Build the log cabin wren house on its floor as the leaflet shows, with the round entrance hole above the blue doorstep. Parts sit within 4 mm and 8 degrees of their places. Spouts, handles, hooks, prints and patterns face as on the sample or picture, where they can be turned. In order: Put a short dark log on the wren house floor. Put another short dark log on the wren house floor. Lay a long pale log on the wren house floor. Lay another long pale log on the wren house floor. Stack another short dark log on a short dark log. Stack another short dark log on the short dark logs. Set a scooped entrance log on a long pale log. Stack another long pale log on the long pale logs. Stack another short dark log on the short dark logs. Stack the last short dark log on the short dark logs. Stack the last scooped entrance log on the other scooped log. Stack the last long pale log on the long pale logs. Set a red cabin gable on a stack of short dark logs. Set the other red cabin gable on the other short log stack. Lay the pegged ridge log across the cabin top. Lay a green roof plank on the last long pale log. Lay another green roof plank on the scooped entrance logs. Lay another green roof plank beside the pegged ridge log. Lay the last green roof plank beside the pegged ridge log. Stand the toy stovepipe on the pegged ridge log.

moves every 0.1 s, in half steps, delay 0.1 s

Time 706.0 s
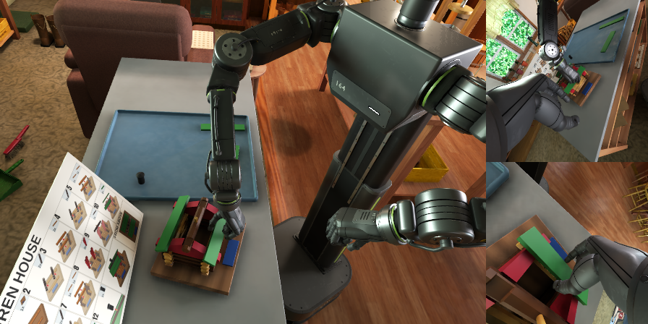C546 R505686360452587489587546482025t512514604i512565606m506537558r492535551l482534546e504601432 L562635327497600497584501447017t512482604i512440605m506464562r492466555l482467550e656584312

Rl500500501
Rr500500502l500500501
Rm500500501l500500501
Rl500500501
Rl500499503
R501498504
R501488504
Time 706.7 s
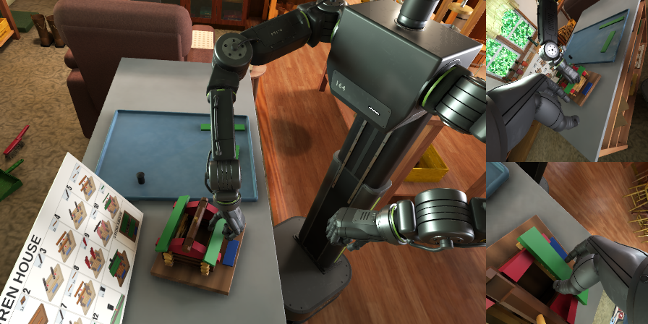C546 R505686360452587489587546482024t512514604i512565606m506537562r492534556l482533549e504601432 L562635327497600497584501447017t512482604i512440605m506464562r492466555l482467550e656584312

R501476507t500498500i500502499e500484494
R503460523500500497500e489470509
R505452544500498494500
R506452579499498490500
R509458610497496486500
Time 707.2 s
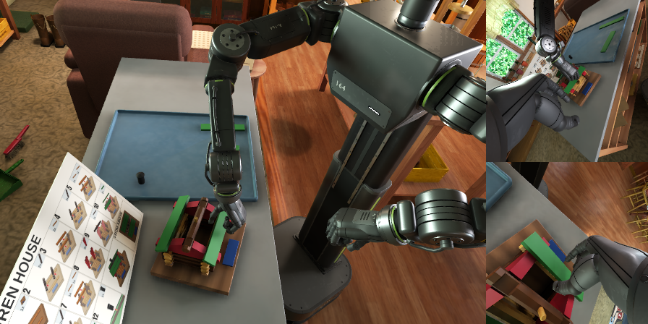C546 R505680363453588489588545482027t512512604i512567605m506537562r492534556l482533550e502597434 L562635327497600497584501446017t512482604i512440605m506464562r492466555l482467550e656584312

R512468636496496482500e454472618
R514480651497494477500e460480635
R517494660498494476500
R517504663497494475500
R517514663497494475500
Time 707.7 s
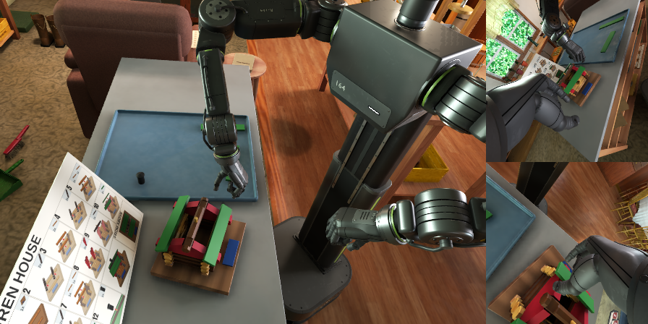C546 R507675388464592485593533484027t512512604i512567605m506537562r492534556l482533550e494591458 L562635327497600497584501446017t512482604i512440605m506464562r492466555l482467550e656585312

R517522663497494475500e505522643
R515532661497492475500e515522636
R515540658497492475500
R515552655498494473500
R515562650498494476500
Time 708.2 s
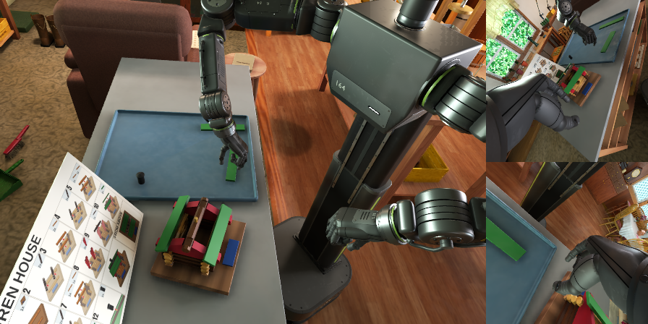C546 R510680417480596481598517488027t512512604i512567605m506537562r492534556l482533550e494594487 L562635327497600497584501447017t512482604i512440605m506464562r492466555l482467550e656585312

R514572637500494477500
R512580622500494480500
R509580596500496483500
R506576573498496487500e510532507
R505562549500498492500
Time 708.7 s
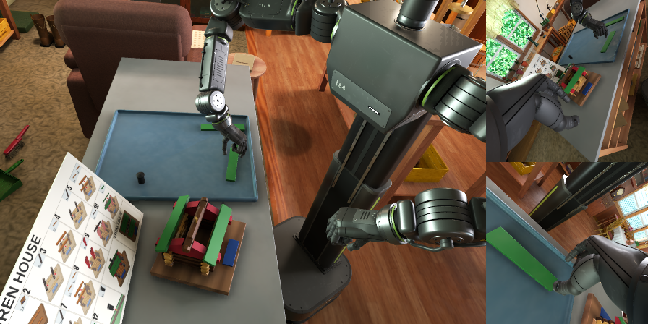C546 R513694440495598480600503491027t512512604i512567605m506537562r492534556l482533550e501601504 L562635327497600497584501447017t512482604i512440605m506464562r492466555l482467550e656585312

R503548531500498494500
R502530518
hold
hold
hold
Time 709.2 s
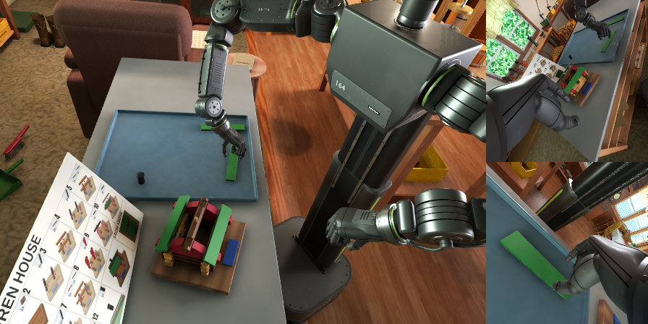C546 R514701445499598480600500492027t512512604i512567605m506537562r492534556l482533550e502605504 L562635327497600497584501447017t512482604i512440605m506464562r492466555l482467550e656585312

hold
hold
hold
R500502500
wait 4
R501512501
R501522501
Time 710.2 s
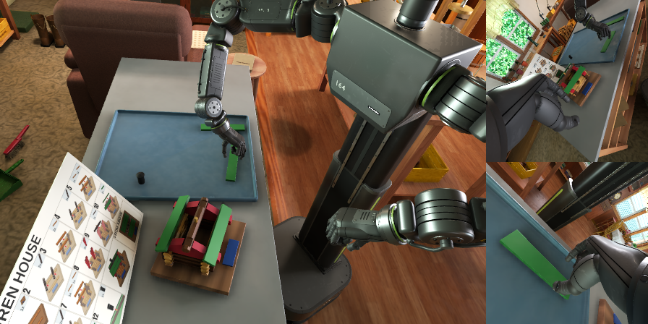C546 R513701445498598480600500492027t512512604i512567605m506537562r492534556l482533550e502605504 L562635327497600497584501447017t512482604i512440605m506464562r492466555l482467550e656585312

R501536501
R503544503
R501546504
R503540503
R500530503
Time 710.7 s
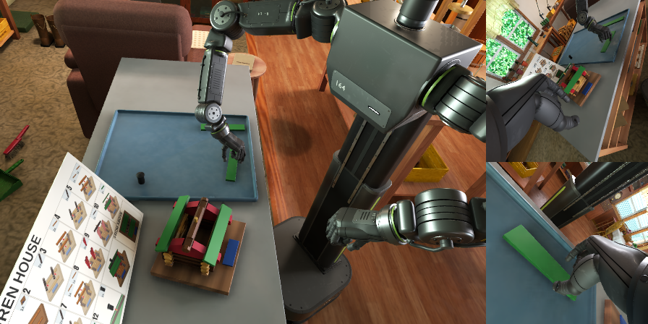C546 R514707445499598480600500492027t512512604i512567605m506537562r492534556l482533550e502609501 L562635327497600497584501447017t512482604i512440605m506464562r492466555l482467550e656585312

R500522503499500501500
R500514503
hold
hold
Rt500503500i500498500
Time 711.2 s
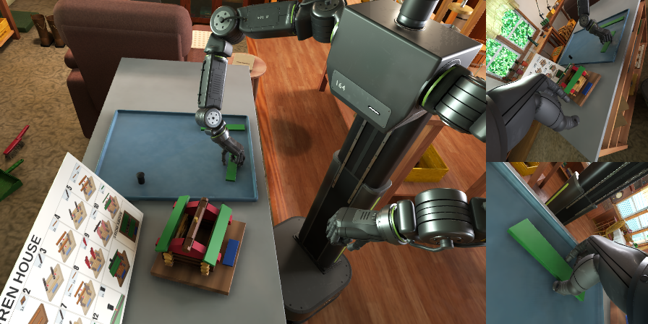C546 R514711445498598479600500492027t512512604i512567605m506537562r492534556l482533550e502611500 L562635327497600497584501447017t512482604i512440605m506464562r492466555l482467550e656585312

Rt500505500i500495500
hold
Rt501505500i501495500
Rt501505500i500496500
Ri500496500
Rt501505500i500496500
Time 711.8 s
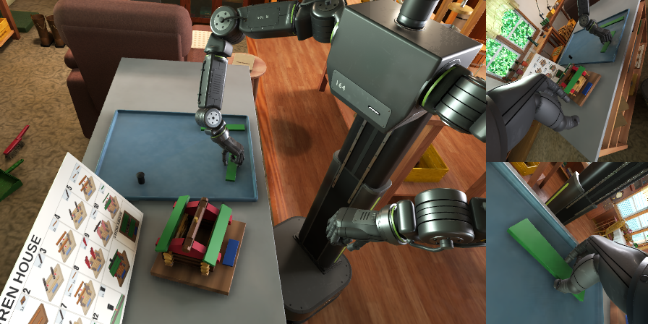C546 R513711445498598479600500492021t512516605i512562605m506537562r492534556l482533550e502611500 L562635327497600497584501447017t512482604i512440605m506464562r492466555l482467550e656585312

Rt501505500i500496500
Rt501506500
Rt501505499i501496499r500500499l500500499
Rt501509498i501492498m500500498r500500497l501500498
Rt501510498m500500497
R503502503t501511498i501492499l501500498
R503492503t502510498m500500497r500500498l501500498
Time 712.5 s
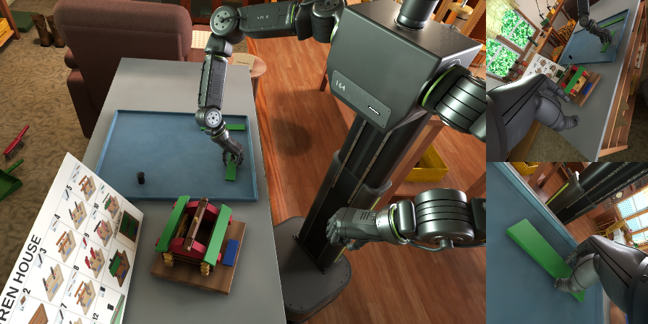C546 R513711445498598479600500492018t512517605i512559605m506537560r492534554l482533549e502611500 L562635327497600497584501447017t512482604i512440605m506464562r492466555l482467550e656585312

R501478501m500500497r500500498
R499456496499502501500t501508499i501493499r500500498l500500498e493468507
R497436486499502504500t500504499i500495499m500500497r500500498l500500498
R496414470501504507500i501495499
R493398451501504510500m499500500r499501499l500501499
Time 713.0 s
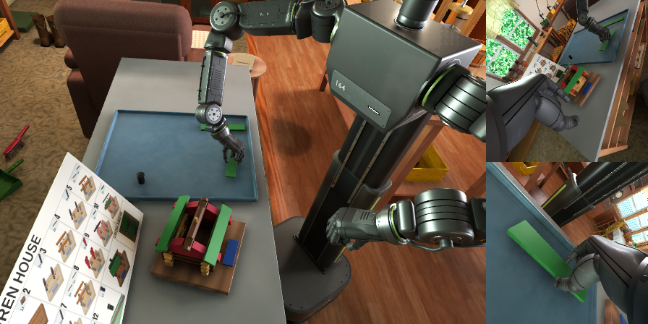C546 R513706444497598479600501491018t512518604i512560605m506537556r492534551l483533546e502607501 L562635327497600497584501447017t512482604i512440605m506464562r492466555l482467550e656585312

R488392429502504513500m500500501l500501500
R484394411500506514500e474450461
R482402395502506516500t500507499i500494499
R479412384502506516500t501508499i501493499m500500499
R478422374502506516500t501509499i501492499r500501499l500500499
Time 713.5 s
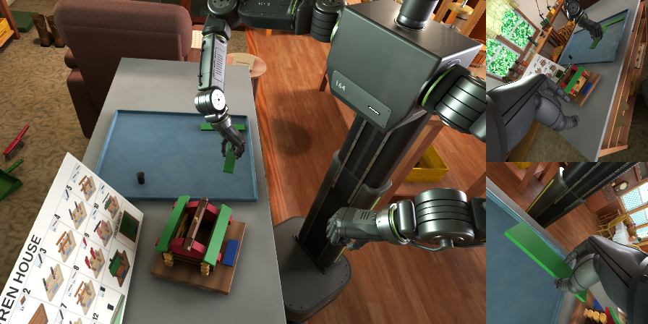C546 R511686430488597480599509488018t512518604i513559605m506537556r491535550l482534545e498597499 L562635327497600497584501447017t512482604i512440605m506464562r492466555l482467550e656585312

R476434367502506516500t501509499i501491498m500500498r500501498
R475444363503506517500l500500498e474470370
R476454359502506518500t501508499i501492498m500501498l500501499e482476362
R475464355502506518500t501509498i501491498r500501499l500501499e491478356 Le494498497
R475472355502506518500e502488350
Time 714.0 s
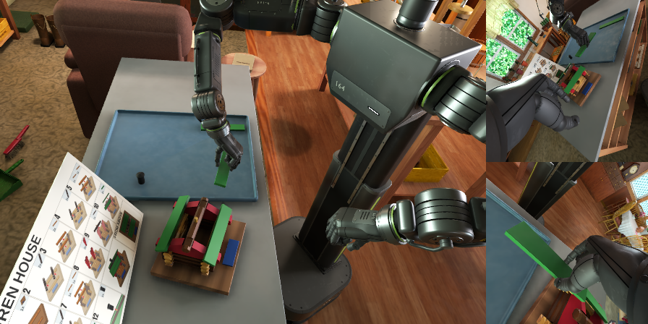C546 R505673402476596483596521485018t512518605i513559605m506537554r491536548l482535544e492590474 L562635327498600497585501447017t512482604i512440605m506464562r492466555l482467550e656584312

R474484353500506517500e512500349
R474490353500506517500r500500499e523510349
R475502357502506516500e536520350
R478512369502506516500e544528358
R481522388e549538377
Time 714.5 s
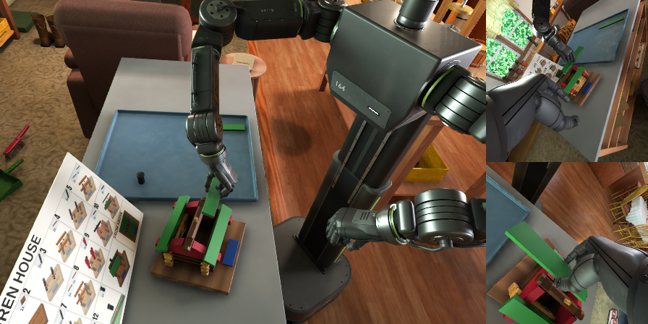C546 R500670377467593486593531482018t512518604i513559605m506538553r492536547l482535543e495590453 L562635327498600497585501447017t512482604i512440605m506464562r492466555l482467550e656585312

R485530410499504510500e549542396
R490532439499502507500
R494530463499502507500
R497522483
Rt501508499i501493499
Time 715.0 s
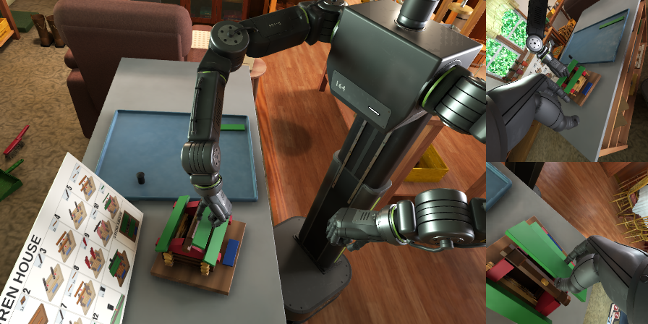C546 R496674359461591488591536480018t512518604i513559605m506538553r492536547l482535543e502596435 L562635327497600497585501447017t512482604i512440605m506464562r492466555l482467550e656585312

Rt500505499i500496499m500500501r500500501
Rt500504499m500499502r500499502l501499501
Rm500499503l501499502
Ri501495499r500499502
hold
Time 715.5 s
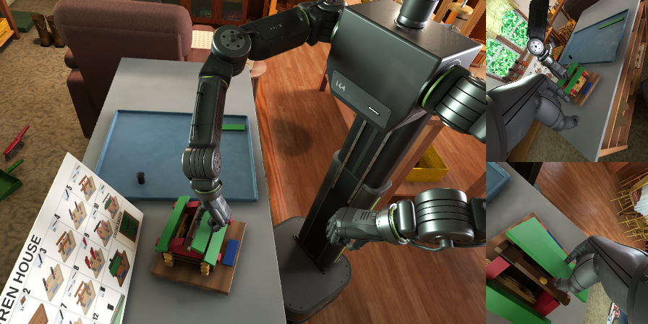C546 R496676358460591488590538479018t512518604i512560605m506537556r492535549l482534545e503597433 L562635327497600497584501447017t512482604i512440605m506464562r492466555l482467550e656585312

hold
R501500507
hold
hold
hold
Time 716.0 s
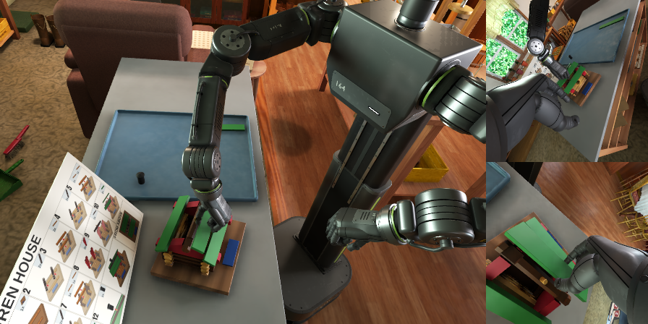C546 R496676358460591488590538479018t512517604i513559605m506537556r492535550l482534545e503597434 L562635327497600497584501447017t512482604i512440605m506464562r492466555l482467550e656585312

hold
R501502504503500497500
R503504503506502497500
R501508501510502493500
R501508501513504493500
R501508501513504493500
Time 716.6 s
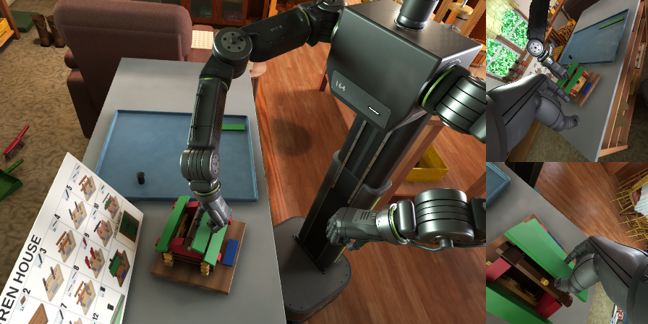C546 R496677358462592491591536480018t512517604i513559605m506537556r492535550l482534545e504598432 L562635327497600497584501447017t512482604i512440605m506464562r492466555l482467550e656585312

R503508503511504494500
R503510503
R501512504
R501512504
R503510506
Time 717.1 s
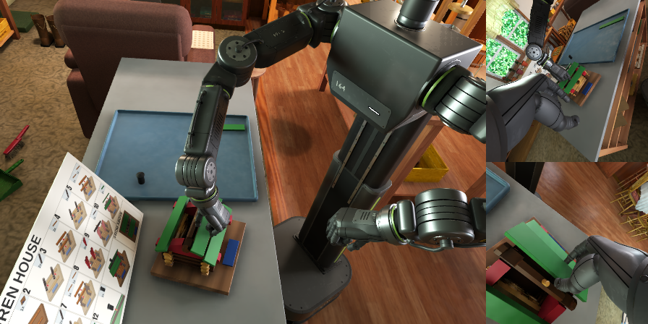C546 R496679358464593497592534480018t512517604i513559605m506537556r492535550l482534545e507601428 L562635327497600497584501447017t512482604i512440605m506464562r492466555l482467550e656585312

R503508506
Rt500504500i500497500m500500501r500500501l500500501
Rt500501500i500499500m500500501r500500501l500500501
Rt500499500i500501500m500500499r500500499l500500499
Rt500498500i500501500m500500499r500500499l500500499
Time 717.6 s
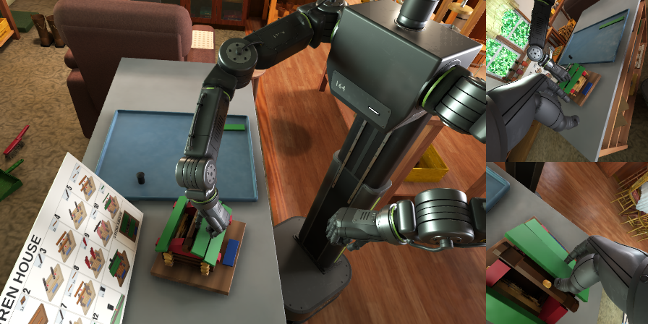C546 R496680358464593497592534480019t512517604i513560605m506537557r492535551l482534546e507602428 L562635327497600497584501447017t512482604i512440605m506464562r492466555l482467550e656585312

Rt500498500i500502500
Rt500498500
Rt500499500i500502500m500500502r500500502l500500501
Ri500502500m500500504l501499502
Rm500500505l501498503
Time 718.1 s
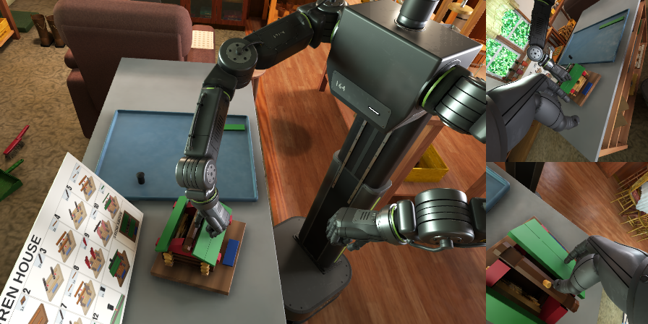C546 R496680358464593497592534480022t512515604i513563605m506537557r492535551l482534545e507602428 L562635327497600497584501447017t512482604i512440605m506464562r492466555l482467550e656585312

Rr500500502
Rm500500503l500500501
Rr500500502l500500501
Rl500500501
Rr500500502
Rl500500501
R501498504
R501488504r500499501l500501501
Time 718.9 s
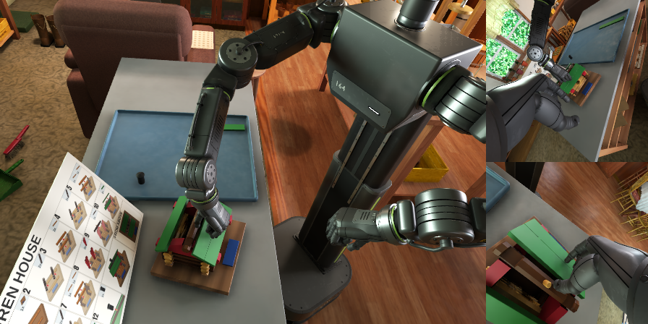C546 R496680358464593497592534480023t512515604i513564605m506537562r492535555l482532549e507602428 L562635327497600497584501447017t512482604i512440605m506464562r492466555l482467550e656585312

R501476507499500499500
R496460516496504496500
R490448527491512489500t500497500i500503500
R481438545487520482500e459468561
R472438565483526475500i500502500e451470584
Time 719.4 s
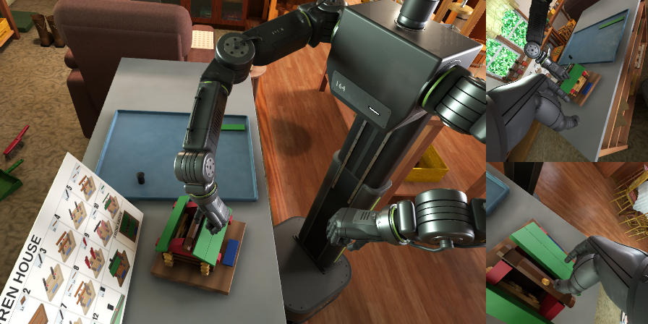C546 R496675359466594496592533478024t512514604i513564605m506537562r492534556l482533550e505599431 L562635327497600497584501447017t512482604i512440605m506464562r492466555l482467550e656585312

R465442584480530472500
R465452595479532468500
R467460602479532465500
R468470606479532462500
R471478609479532462500
